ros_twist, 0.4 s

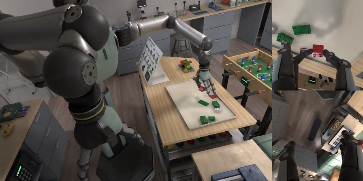R 631 -262 1285, 0 0 -100, 0 100 0, 126, tips 0 -75 145, 23 74 147, 0 74 147, -23 74 147. L 431 551 879, 0 -1 -100, -97 22 0, 25, tips 0 23 144, 23 -84 143, 0 -20 146, -23 -81 144. Base. Camera 870 -324 1631, -65 47 -60, 68 71 -17

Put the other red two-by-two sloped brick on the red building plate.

right_twist: {linear: {x: 0.001, y: -0.001, z: -0.001}, angular: {x: 0.00, y: 0.00, z: 0.00}}
right_gripper: {position: 0.126}
right_thumb: {thumb_x: 0.000, thumb_y: 0.000, thumb_z: 0.000}
right_index: {index_x: 0.000, index_y: 0.000, index_z: 0.000}
right_middle: {middle_x: 0.000, middle_y: 0.000, middle_z: 0.000}
right_ring: {ring_x: 0.000, ring_y: 0.000, ring_z: 0.000}
left_twist: {linear: {x: -0.186, y: 0.194, z: 0.030}, angular: {x: -0.01, y: 0.01, z: -0.24}}
left_gripper: {position: 0.010}
left_thumb: {thumb_x: 0.000, thumb_y: 0.000, thumb_z: 0.000}
left_index: {index_x: 0.000, index_y: 0.000, index_z: 0.000}
left_middle: {middle_x: 0.000, middle_y: 0.000, middle_z: 0.000}
left_ring: {ring_x: 0.000, ring_y: 0.000, ring_z: 0.000}
cmd_vel: {linear: {x: 0.000, y: 0.000}, angular: {z: 0.000}}
